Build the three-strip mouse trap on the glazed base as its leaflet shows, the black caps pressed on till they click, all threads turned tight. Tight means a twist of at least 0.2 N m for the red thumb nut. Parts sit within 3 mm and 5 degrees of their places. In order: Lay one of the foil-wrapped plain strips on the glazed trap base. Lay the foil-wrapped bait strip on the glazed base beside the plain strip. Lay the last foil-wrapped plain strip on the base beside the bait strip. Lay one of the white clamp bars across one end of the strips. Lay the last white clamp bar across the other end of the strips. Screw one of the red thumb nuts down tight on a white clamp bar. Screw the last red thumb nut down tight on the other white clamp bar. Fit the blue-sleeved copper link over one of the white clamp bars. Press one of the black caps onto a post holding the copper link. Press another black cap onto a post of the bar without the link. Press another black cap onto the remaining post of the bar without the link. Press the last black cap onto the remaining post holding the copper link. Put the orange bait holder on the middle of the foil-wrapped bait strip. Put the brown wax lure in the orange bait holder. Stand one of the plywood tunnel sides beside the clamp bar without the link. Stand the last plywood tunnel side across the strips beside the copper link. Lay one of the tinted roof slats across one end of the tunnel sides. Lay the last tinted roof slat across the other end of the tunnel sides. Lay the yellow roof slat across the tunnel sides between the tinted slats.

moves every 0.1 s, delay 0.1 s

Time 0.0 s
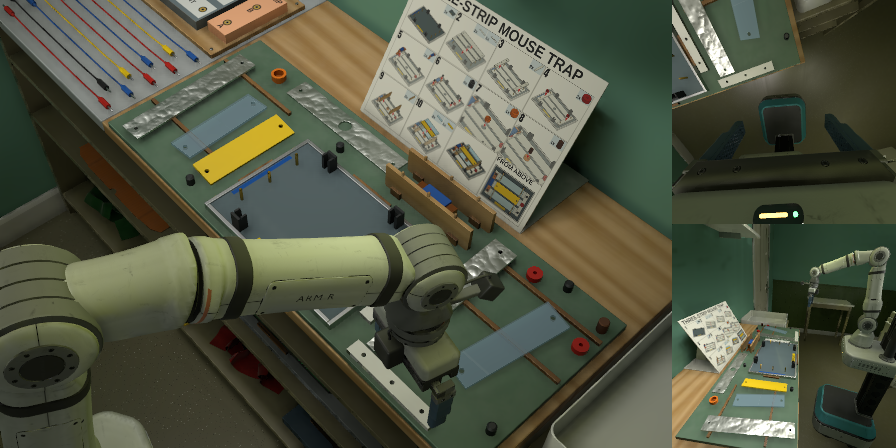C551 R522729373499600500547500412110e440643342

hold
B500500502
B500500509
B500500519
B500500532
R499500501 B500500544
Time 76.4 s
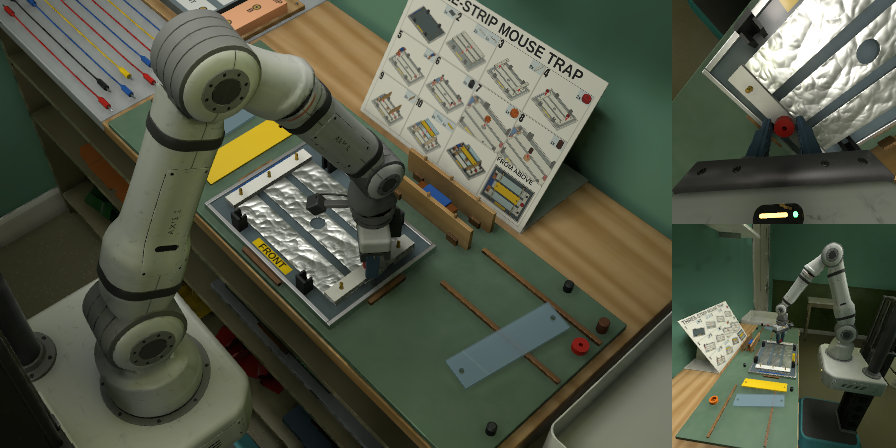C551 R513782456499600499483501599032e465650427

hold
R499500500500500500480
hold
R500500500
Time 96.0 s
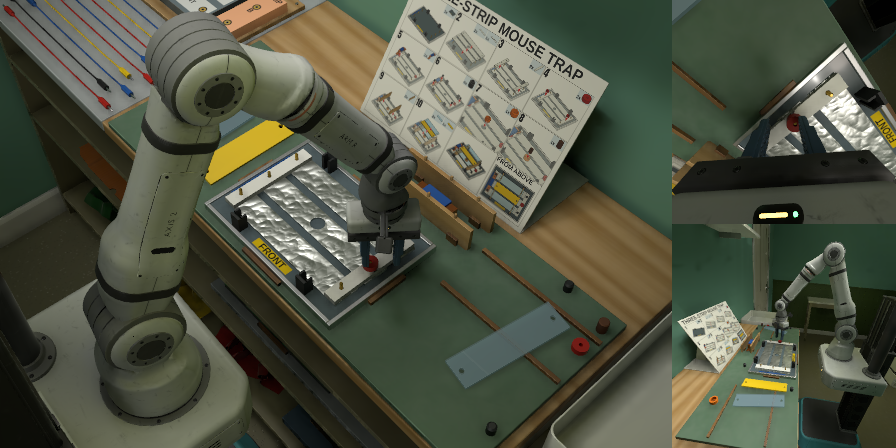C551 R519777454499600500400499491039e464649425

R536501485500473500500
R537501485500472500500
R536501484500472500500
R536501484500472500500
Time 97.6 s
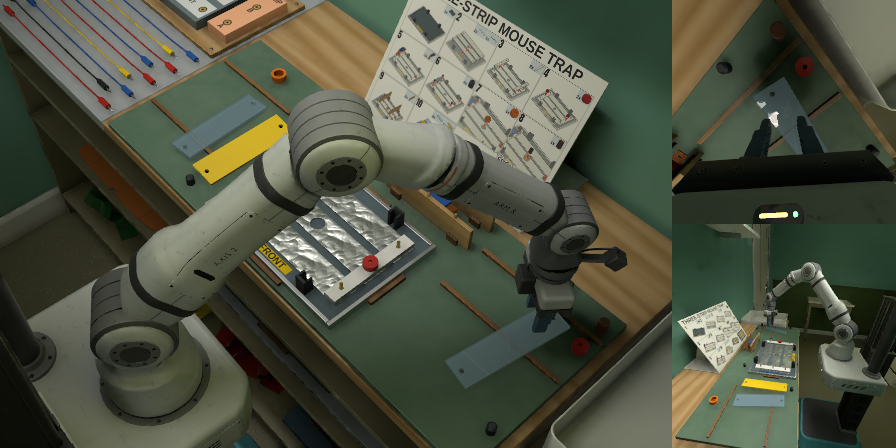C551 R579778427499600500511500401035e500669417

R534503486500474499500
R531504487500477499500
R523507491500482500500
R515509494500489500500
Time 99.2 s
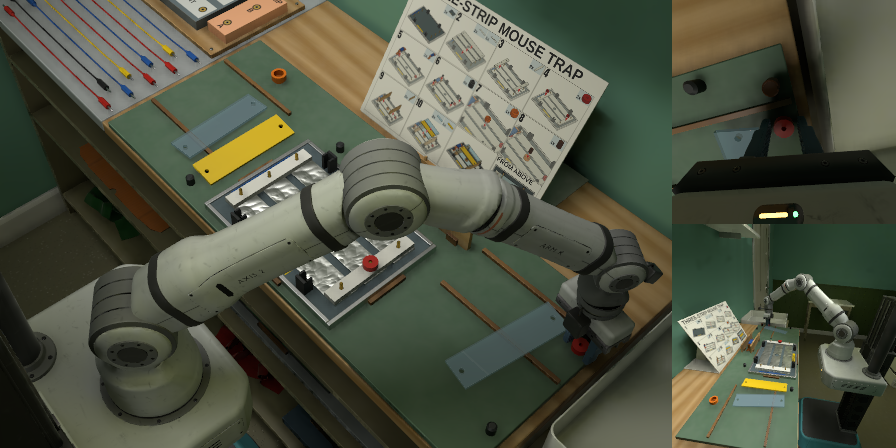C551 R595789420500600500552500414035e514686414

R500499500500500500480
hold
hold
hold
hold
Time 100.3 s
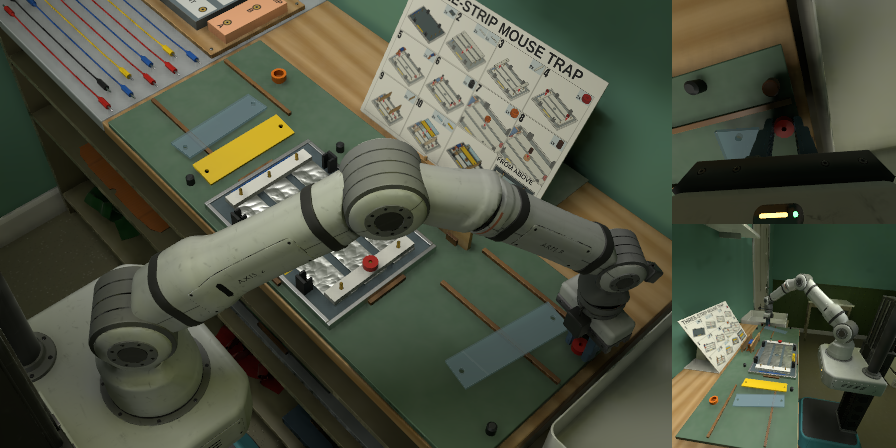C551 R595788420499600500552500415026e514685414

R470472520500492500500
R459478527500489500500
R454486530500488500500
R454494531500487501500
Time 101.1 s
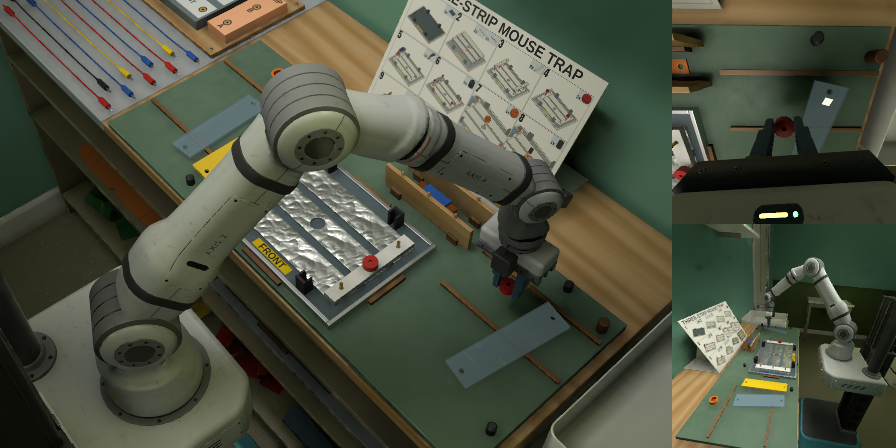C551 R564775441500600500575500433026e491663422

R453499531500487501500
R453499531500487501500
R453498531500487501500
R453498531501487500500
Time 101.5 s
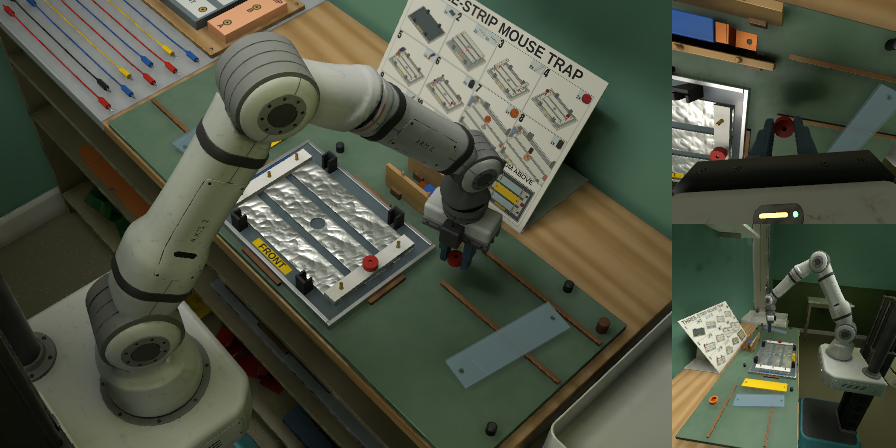C551 R545775455500600499586500449026e480657427

R453499531501487500500
R453499531500487501500
R452499532500487501500
R453499532500487501500
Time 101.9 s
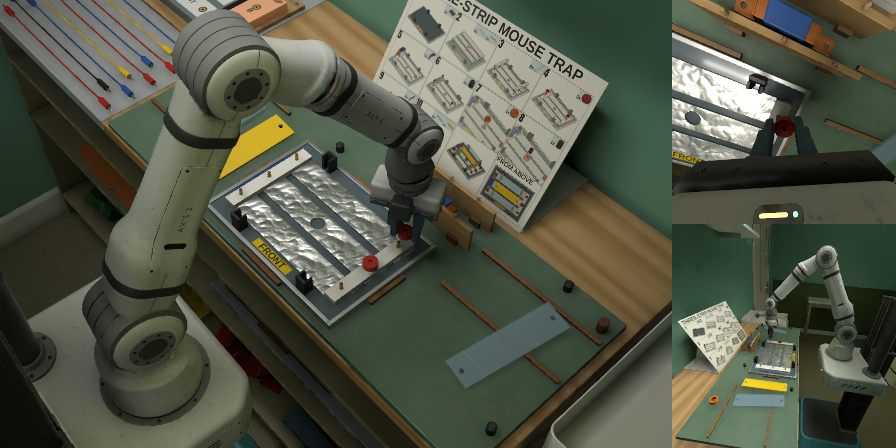C551 R526775468500600499594500466026e469652431

R453499531500487500500
R453498531501487500500
R452499531501487501500
R453499532500487501500
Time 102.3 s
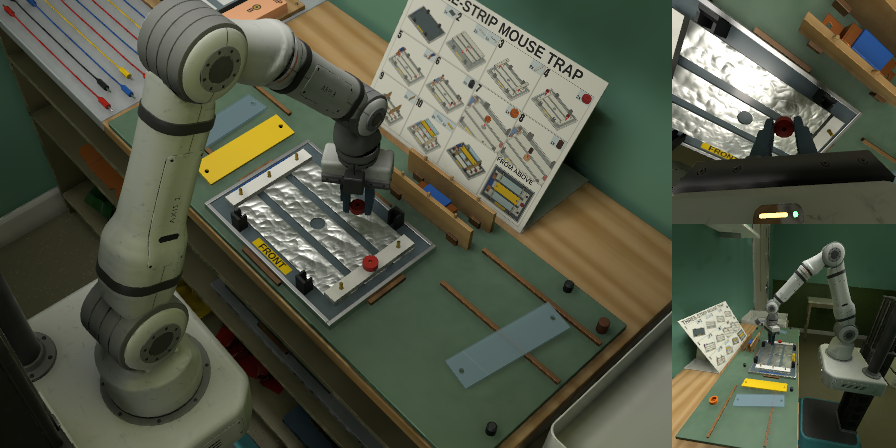C551 R506774481501600499599499484026e460650435

R453499532500487501500
R453498532500487501500
R453499531501488501500
R455501530501488501500
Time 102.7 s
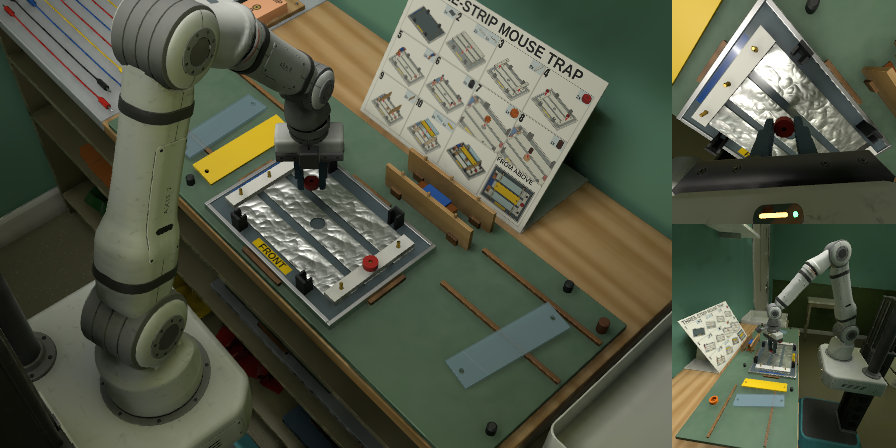C551 R487774495500600499600500503026e452650440

R460504527500489501500
R472508519500492500500
R485511511500496500500
R495508504
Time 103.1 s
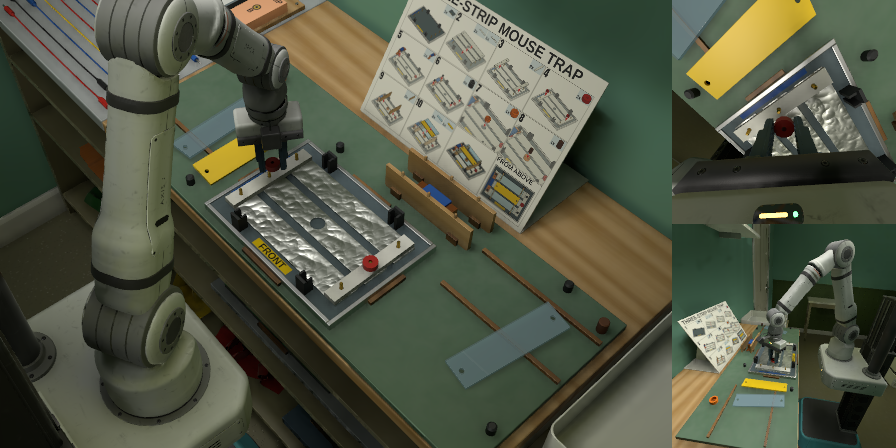C551 R471775506500600499598500518026e447651446

hold
R500500500
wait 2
R500501500
R500503500
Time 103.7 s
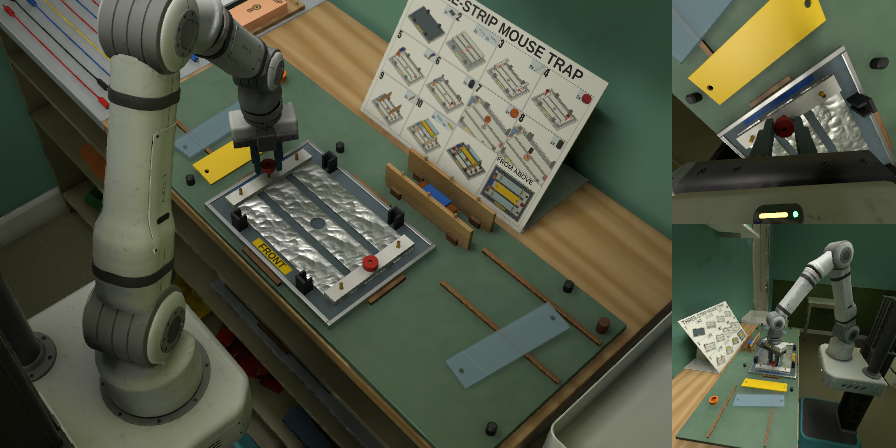C551 R470778507500600499598500519026e447652447

R501505500
R501505500
R500505500
R500504500
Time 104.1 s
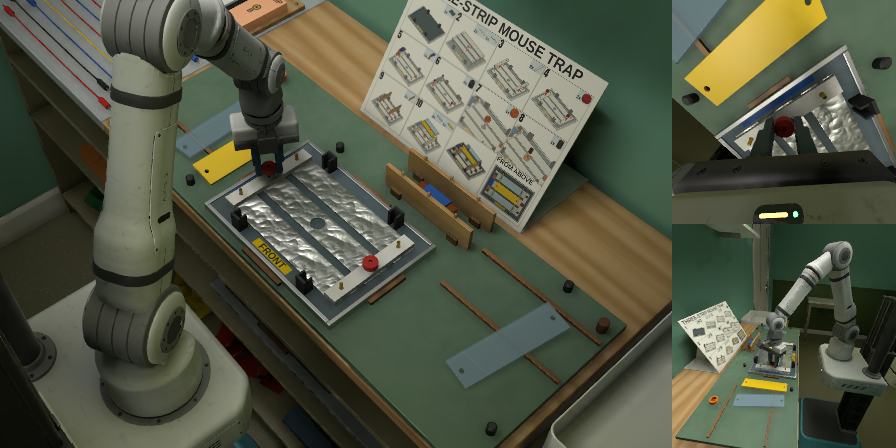C551 R470779507500600499598500519026e447652449

R500506500
R500505500
R500503500
hold
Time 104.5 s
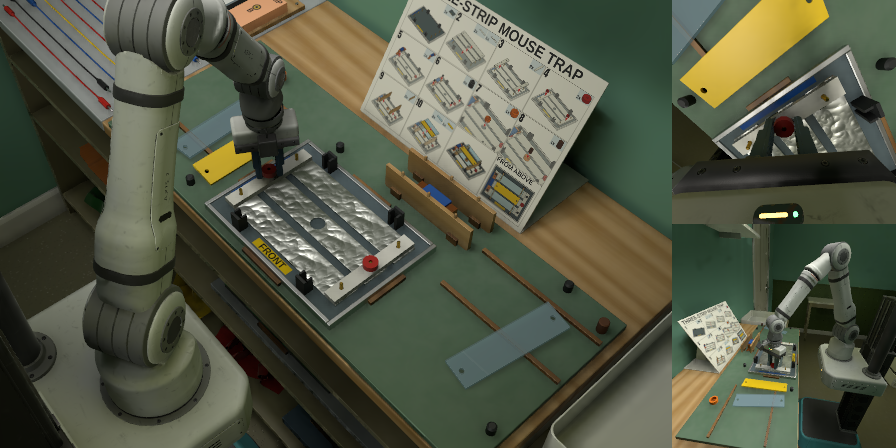C551 R470781507500600499598500519026e448653450

hold
R500501500500521500500
R500501500500542500500
R500501500500552500500
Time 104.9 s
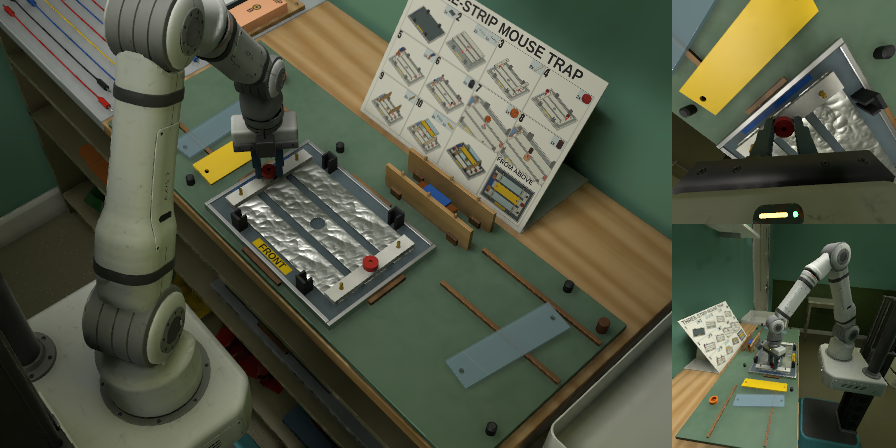C551 R470781507500600499600500500026e448653450

R500501500500553500500
R500501500500553500500
R500501500500553499500
R500501500500554499500
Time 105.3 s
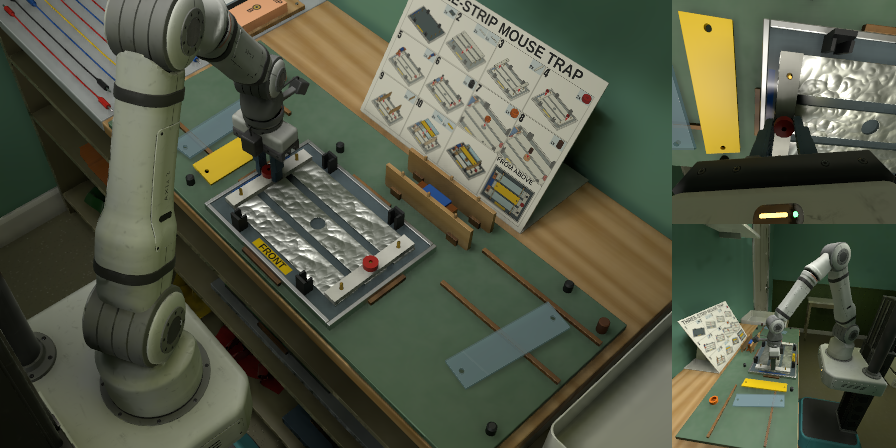C551 R470781507500600499573500432026e448653450

R499501500501554500500
R499501500501553500500
R499501500500553500500
R499501500500553500500
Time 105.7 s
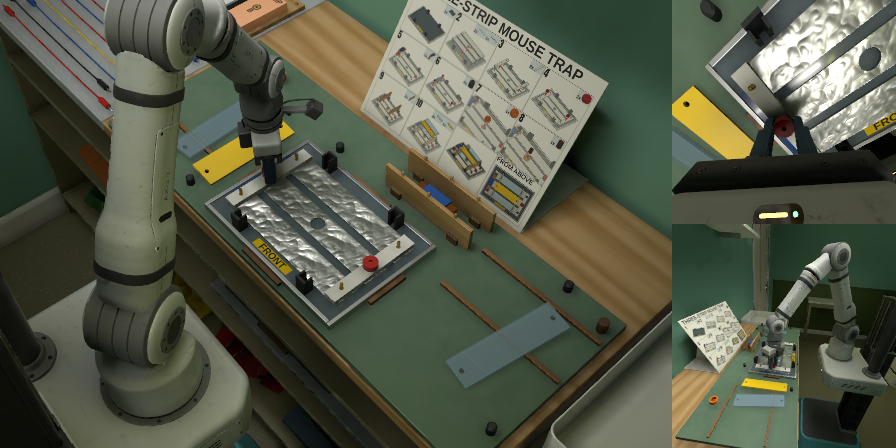C551 R470782507500600499505499400026e448653450

R499501500500553500500
R499501500500553500500
R499501500501554500500
R499501500501554500500
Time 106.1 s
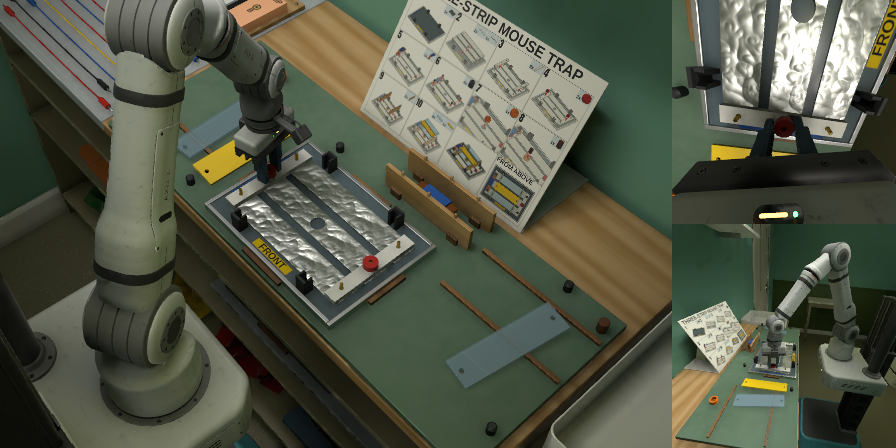C551 R470782507500600499435499424026e448653450

R499501501500553500500
R500501501500553500500
R500501501500550500500
R500501501500532500500
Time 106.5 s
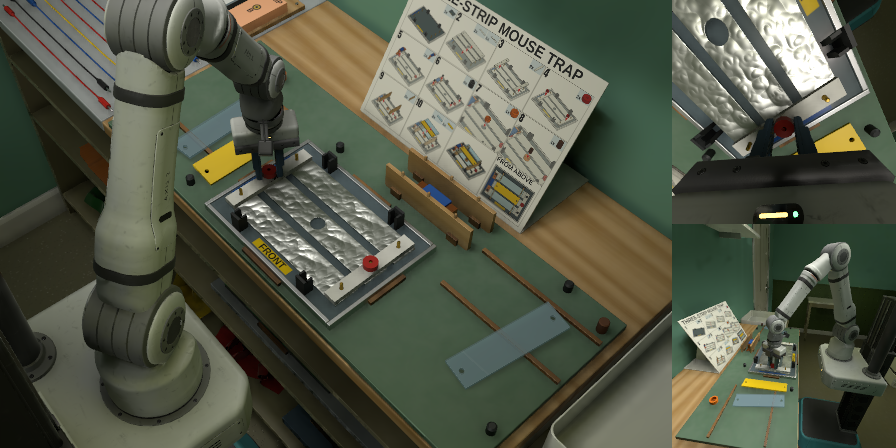C551 R470782507500600499401500490026e448653450

R500501501501513499500
hold
hold
R500501501500500500510
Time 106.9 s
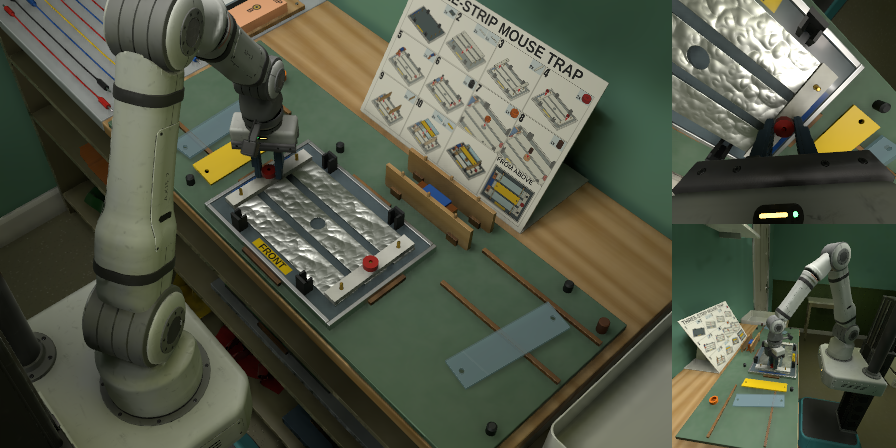C551 R470782507500600499400500509026e448653450

R500501501500500500507
hold
hold
R500499499500496500500
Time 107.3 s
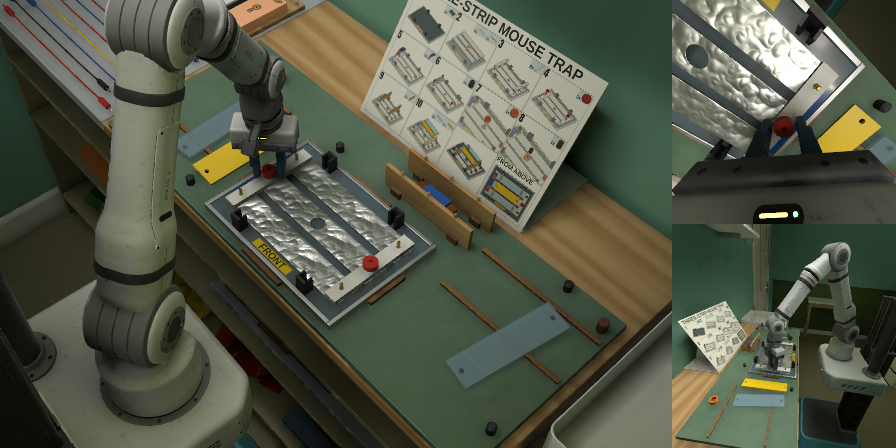C551 R470782507500600499400500510033e448653451

R500499500500477500500
R500500500500456500500
R500500500500445500500
R500500500500443500500
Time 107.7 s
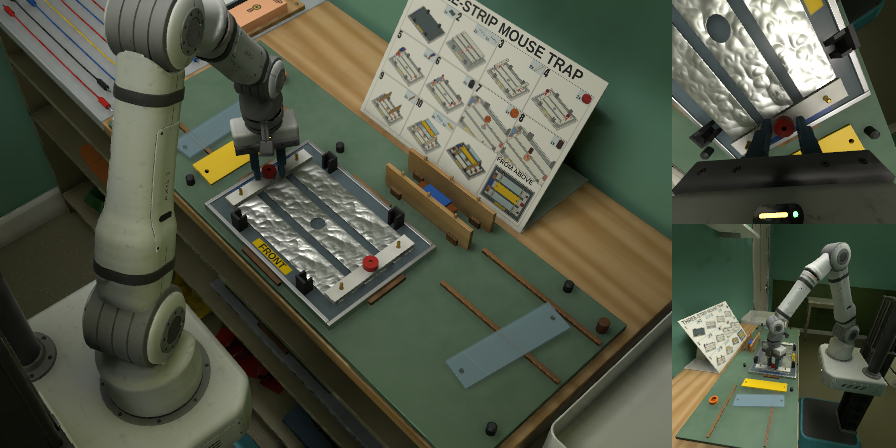C551 R470782507500600499405500468033e448653450

R500500500500443500500
R500500500499443500500
R500500500499443500500
R500499500500443500500
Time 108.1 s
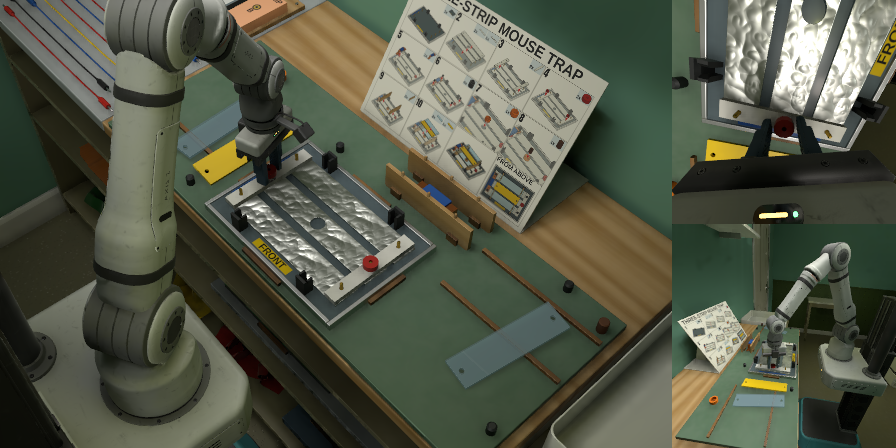C551 R470782507500600499459499409033e448653450

R500499499500443500500
R500499499500443500500
R500500500499443500500
R500500500499443500500
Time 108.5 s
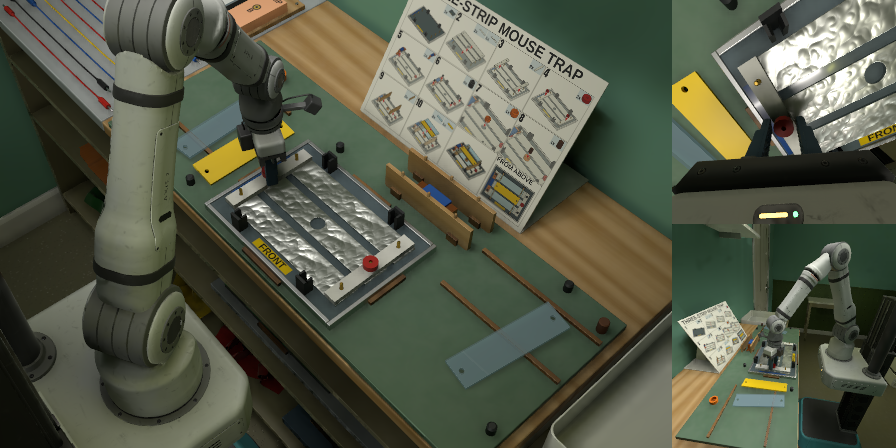C551 R470782507500600500539499408033e448653450

R500500500500443500500
R500500500500443500500
R500500500500443500500
R499500500499443500500
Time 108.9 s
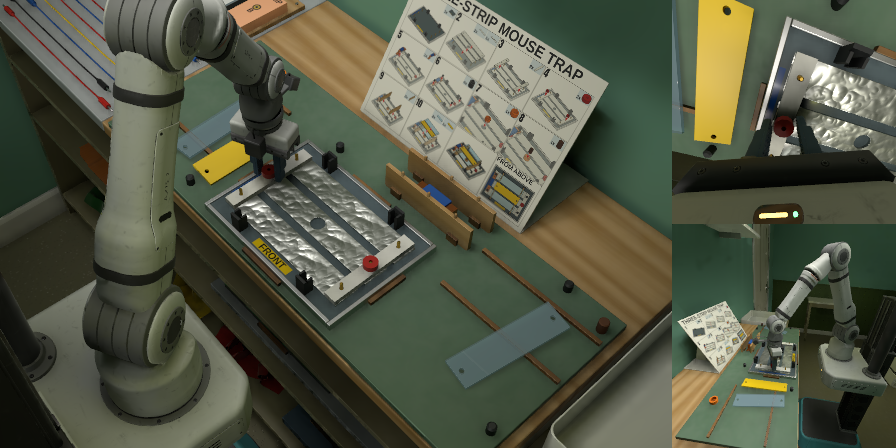C551 R470782507500600500594499466033e448653450

R500500500499444500500
R500499500500443500500
R500499500500443500500
R500500500500443500500
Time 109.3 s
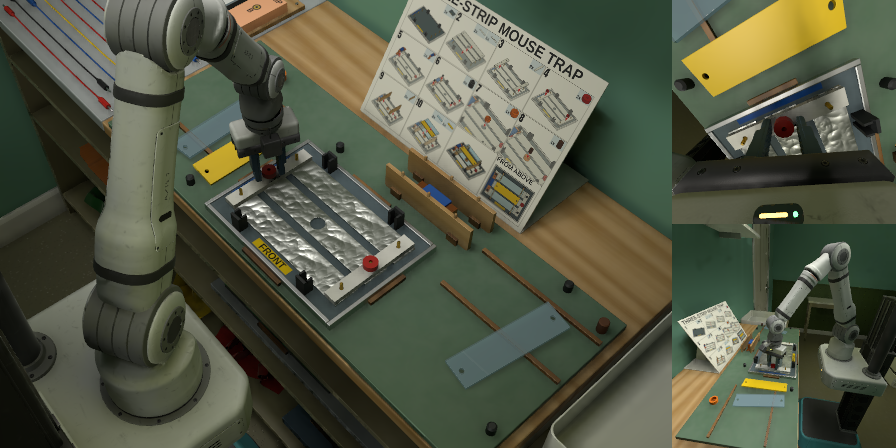C551 R470782507500600500589500546033e448653450

R500500500499443500500
R500500500499443500500
R500499500500443500500
R500500500500443500500
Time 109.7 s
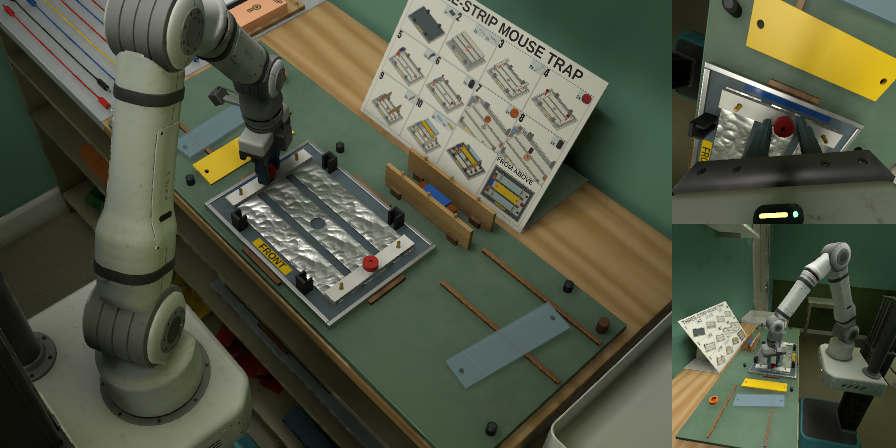C551 R470782507500600499527501596033e448653450

R500500500500443500500
R500500500500443500500
R500499500500443500500
R500499499500447500500
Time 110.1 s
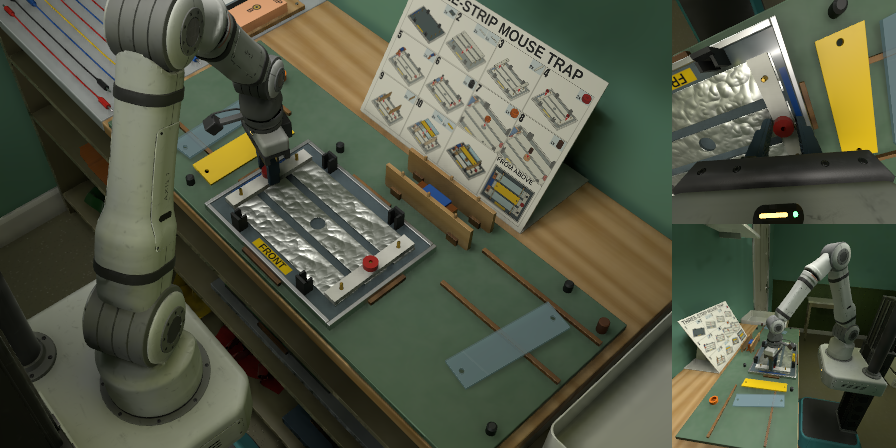C551 R470782507500600499448501585033e448653450

R500500500500466500500
R500500500500487500500
hold
R500500500500500500480
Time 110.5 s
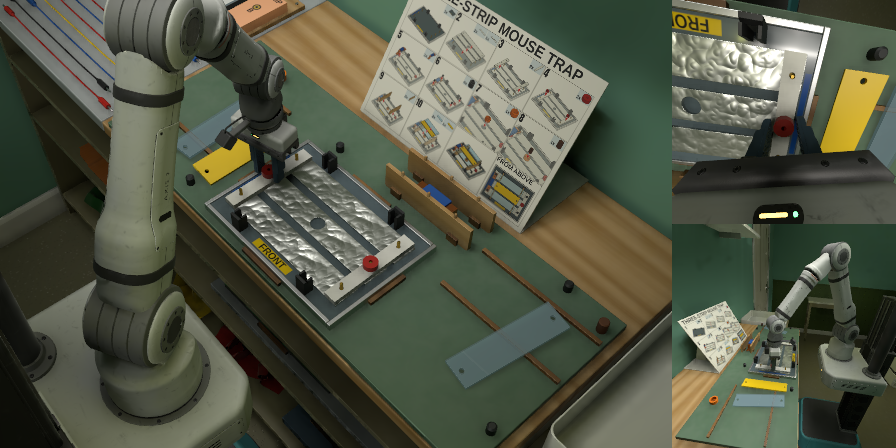C551 R470782507500600499418501557033e448653450

hold
hold
hold
R500500500500504500500
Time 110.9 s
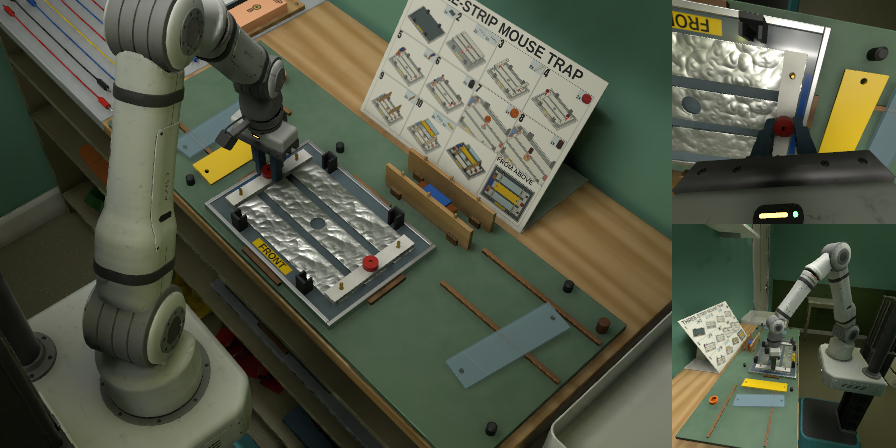C551 R470782507500600499418501557024e448653450

R500500500500523500500
R500500500500544500500
R500500500500555500500
R500500500500557500500
